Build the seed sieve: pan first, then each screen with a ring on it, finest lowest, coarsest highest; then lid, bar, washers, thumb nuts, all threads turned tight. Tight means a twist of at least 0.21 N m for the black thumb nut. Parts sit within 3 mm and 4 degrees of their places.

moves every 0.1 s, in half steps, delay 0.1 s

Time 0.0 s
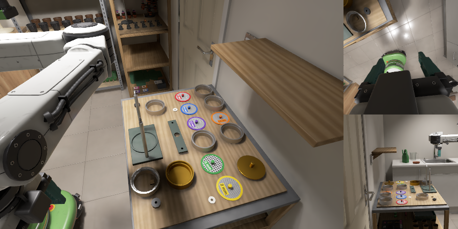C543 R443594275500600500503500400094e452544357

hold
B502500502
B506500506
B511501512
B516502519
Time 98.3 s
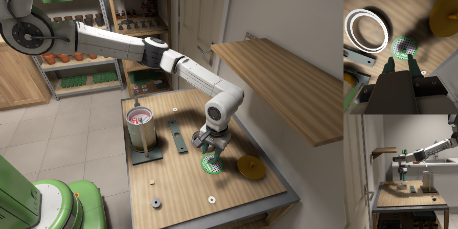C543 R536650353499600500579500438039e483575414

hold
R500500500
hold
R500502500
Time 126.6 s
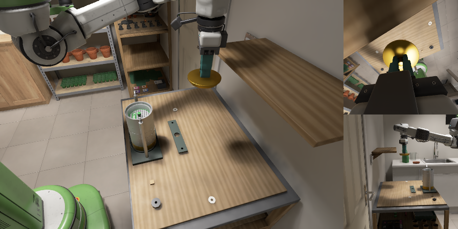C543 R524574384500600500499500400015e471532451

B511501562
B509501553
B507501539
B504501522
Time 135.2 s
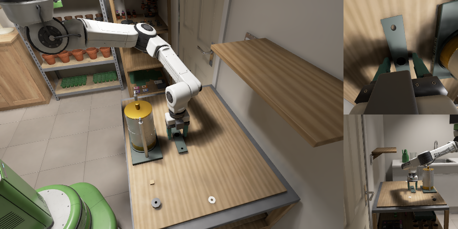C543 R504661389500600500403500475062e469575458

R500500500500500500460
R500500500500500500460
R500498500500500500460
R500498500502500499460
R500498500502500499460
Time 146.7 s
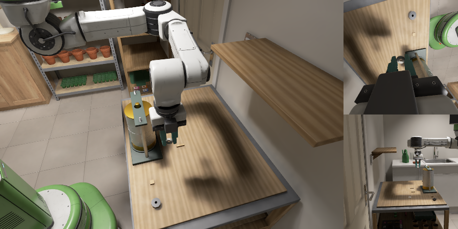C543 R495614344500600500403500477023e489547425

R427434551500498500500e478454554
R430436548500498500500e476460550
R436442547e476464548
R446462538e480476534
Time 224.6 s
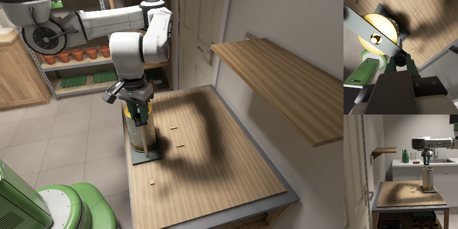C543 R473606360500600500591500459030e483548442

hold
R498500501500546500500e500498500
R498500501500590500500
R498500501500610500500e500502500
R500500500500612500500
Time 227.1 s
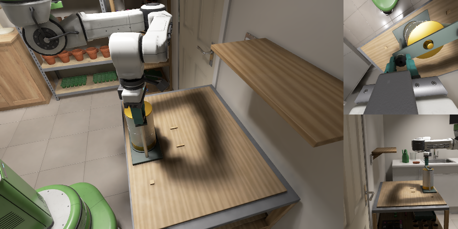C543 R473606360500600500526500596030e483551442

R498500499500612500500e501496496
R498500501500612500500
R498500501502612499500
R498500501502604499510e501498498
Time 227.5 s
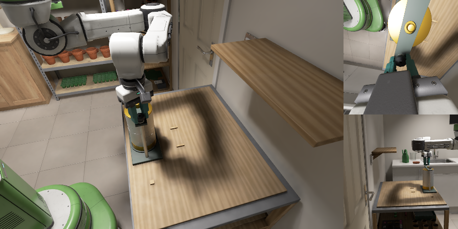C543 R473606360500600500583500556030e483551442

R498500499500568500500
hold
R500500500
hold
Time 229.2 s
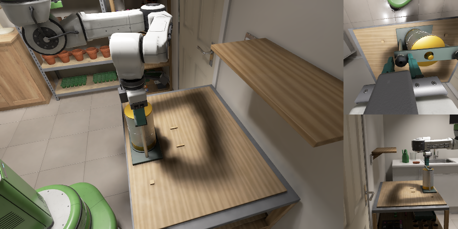C543 R473606360500600500457500590040e483552442

R500498500502388499500e501494498
R499500498500388500500
R500500500499388498500e500494500
R500500500500388500500
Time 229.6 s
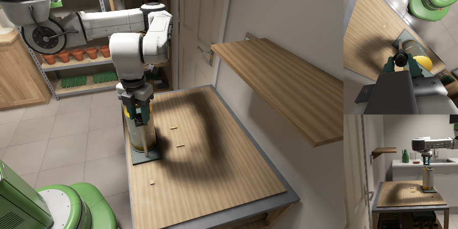C543 R473606360500600500405500531040e483551441

R500498500500388500500
R500498500500388500500e500496500
R498500501500390500500
R498500499500390500500e502496499
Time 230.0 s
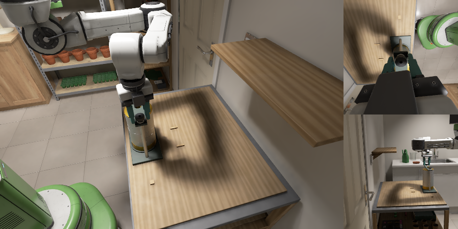C543 R473606360500600500417500444040e483550442

R499500498500388500500
R500498500500388500500e501496502
R500498500500388500500
R500500500500388500500e499492498
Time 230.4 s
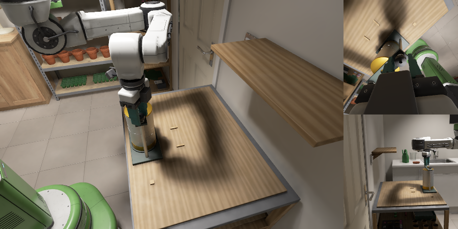C543 R473606360500600500473500404040e483550442

R500500500500388500500
R500500500500388500500
R500500500500390500500e500500500
R500500500500390500500
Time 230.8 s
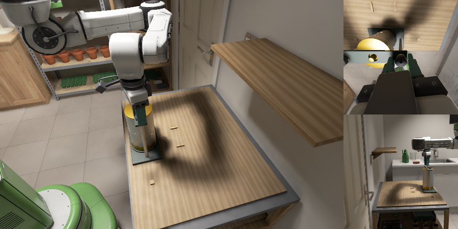C543 R473606360500600500551500414040e483549442

R498500501500396500500
R498500501500432500500
hold
R500498500500496500500
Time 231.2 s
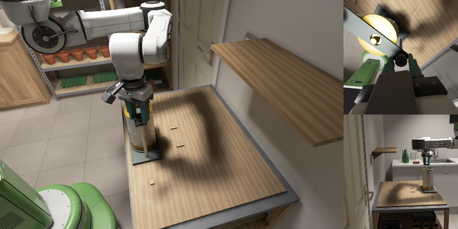C543 R473606360500600500591500458040e483550442

R500500500500500500460
Re501488498
hold
R500498500
hold
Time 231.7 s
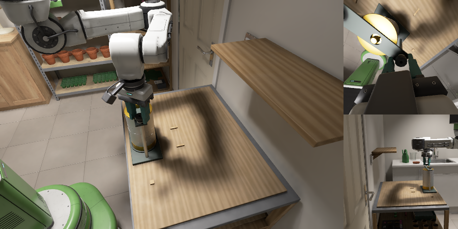C543 R473606360500600500591500458039e483549442

hold
hold
hold
R500498500500544500500e500498500
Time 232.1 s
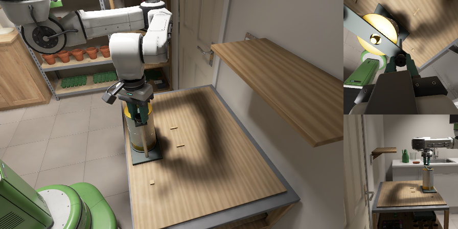C543 R473606360500600500591500458030e483549442

R500500500500590500500
R500500500500610500500
R500500500500612500500
R500498500500612500500
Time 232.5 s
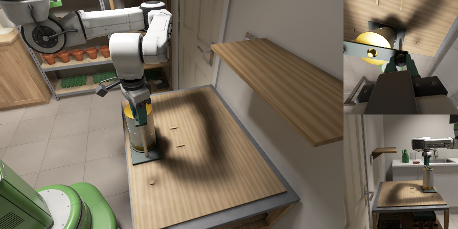C543 R473606360500600500551500414030e483550442

R500498500500612500500e502494499
R500498500500612500500
R500498500500612500500e501498502
R500498500500612500500
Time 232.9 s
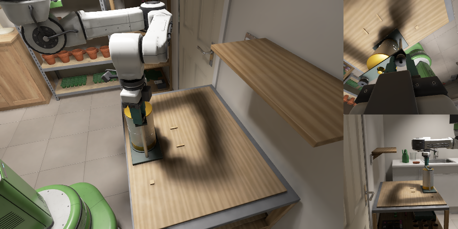C543 R473606360500600500463500407030e483550442

R499498498500612500500e501498502
R499500498500612500500
R499500498500612500500
R499500498500612500500e502498499
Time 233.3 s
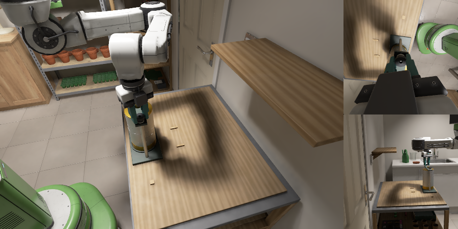C543 R473606360500600500407500463030e483551442

R499500498501612502500
R498498499501610502500
R498498499501610502500
R498498499501612502500e502498499
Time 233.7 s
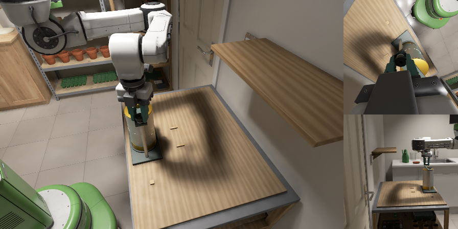C543 R473606360501600500405500531030e483551442

R498498499501612502500
R498498499501612502500
R498498499501612502500e501498498
R498500499501612502500
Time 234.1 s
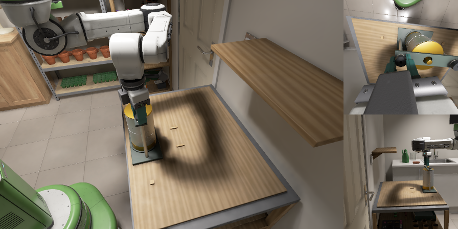C543 R473606360500600500467500594030e483551442

R498500499502612499500
R498500499502612499500e503498497
R498500499500612500500
R498498501502612499500
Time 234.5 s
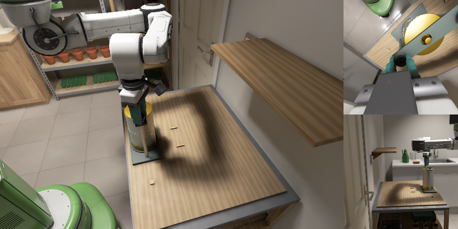C543 R473606360500600500545500589030e483552442

R498498501502612499500e501498498
R498498501502612499500
R498498501502604499510
R498498501500568500500e500496500
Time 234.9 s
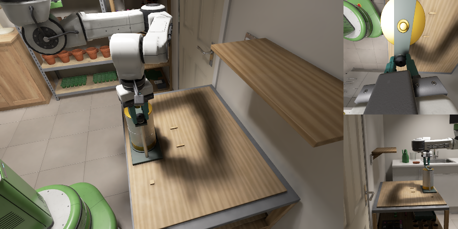C543 R473606360500600500592500539030e483552442

hold
hold
R500498500502500499500
R500500500
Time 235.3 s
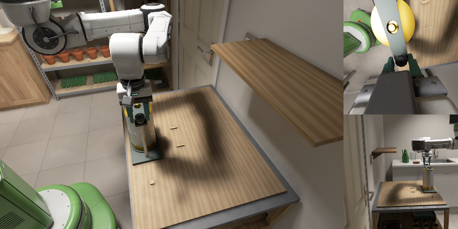C543 R473606360500600500598500520040e483551442

R500500500500500500500
hold
hold
hold
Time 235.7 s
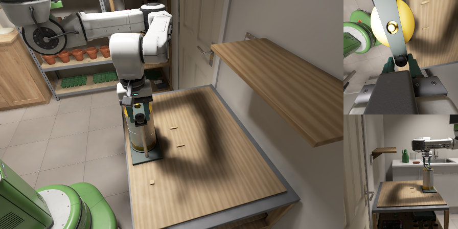C543 R473606360500600500598500519040e483551442

R500500500500454500500
R500500500500410500500
R500500500500390500500e499500498
R500500500500390500500
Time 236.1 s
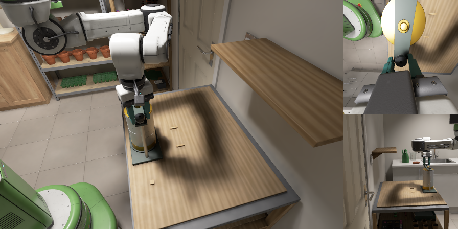C543 R473606360500600500582500557040e483552442

R499500498500388500500e501492496
R500500500500388500500
R500498500502388499500
R498498501500388500500
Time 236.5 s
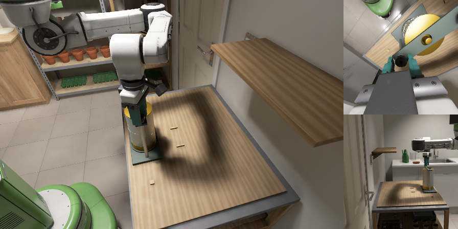C543 R473606360500600500516500599040e483551442

R498500499500388500500e500496500
R500500500500388500500
R500500500502390499500
R500500500500390500500e500496500
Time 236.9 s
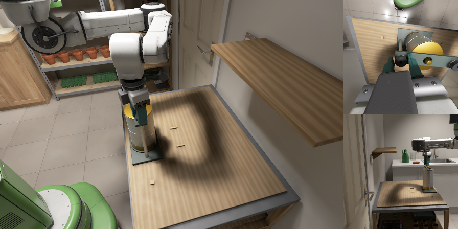C543 R473607360500600500439500579040e483551442

R500498500500388500500
R500498500500388500500
R499498498500388500500
R499500498500388500500e501494496
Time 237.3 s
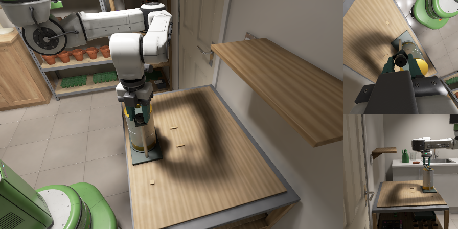C543 R473606360500600500401500511040e483551442

R500500500500388500500
R500500500500388500500
R498500501500388500500e500498500
R500498500500390500500
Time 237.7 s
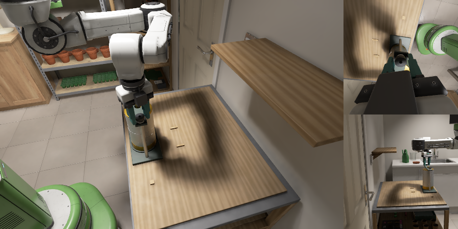C543 R473607360500600500423500436040e483551442

R500498500500390500500
R500500500500388500500e502500499
R500500500500388500500
R500500500500388500500e501496502
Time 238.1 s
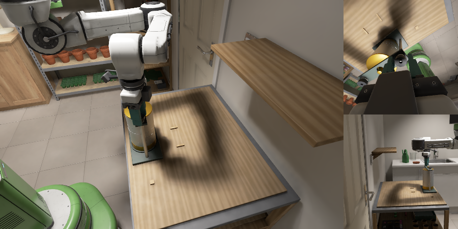C543 R473606360500600500493500400040e483550442

R500500500500388500500
R500500500500388500500e499492498
R498500501500388500500
R498498501500396500500
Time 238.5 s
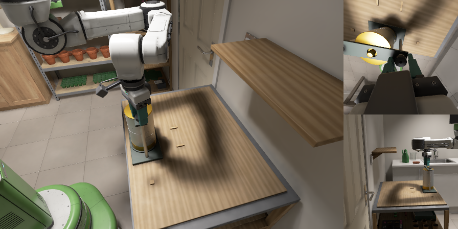C543 R473606360500600500568500426040e483550442

R500498500500434500500
R500500500500474500500
hold
R500500500500500500460
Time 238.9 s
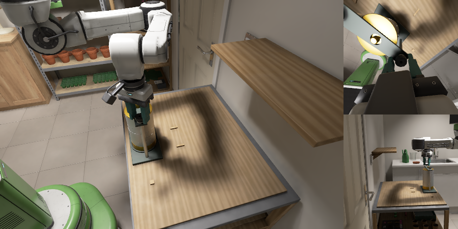C543 R473606360500600500591500459040e483550442

hold
hold
hold
hold
hold
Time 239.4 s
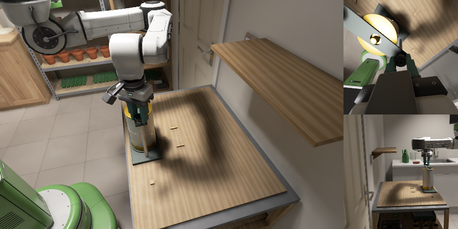C543 R473606360500600500591500459030e483550442

hold
hold
R498500499500544500500e501496502
R498500499500590500500
R498500499500610500500
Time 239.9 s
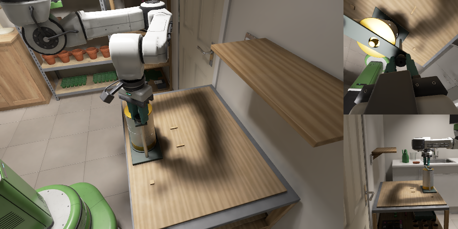C543 R473606360500600500574500433030e483549442

R498500501500610500500e500502500
R498500501501610502500
R498500501501612502500
R498500499501612502500e502500499
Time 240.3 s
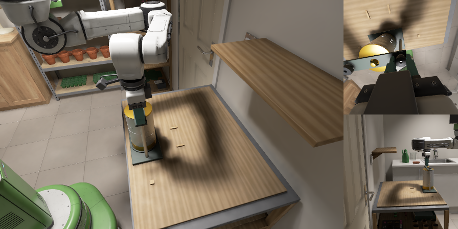C543 R473607360500600500514500401030e483550442

R498500499501612502500
R498500499500610500500
R498500501500610500500e501500498
R498500501500612500500
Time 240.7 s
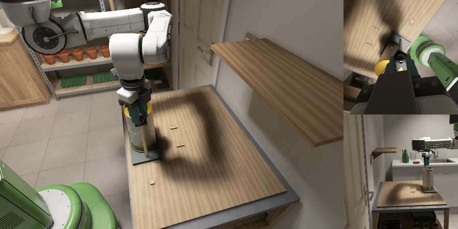C543 R473607360500600500439500421030e483551442

R498500501500612500500
R498500501500610500500e501498498
R498500499500610500500
R498500499500612500500
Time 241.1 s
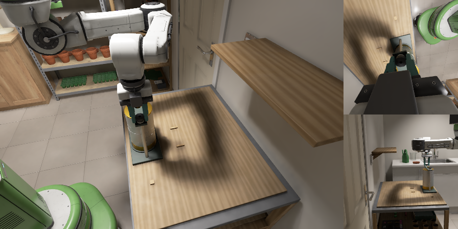C543 R473607360500600500401500488030e483551442

R498500501500612500500e501498496
R498500501500610500500
R498500501500610500500
R498500501500612500500
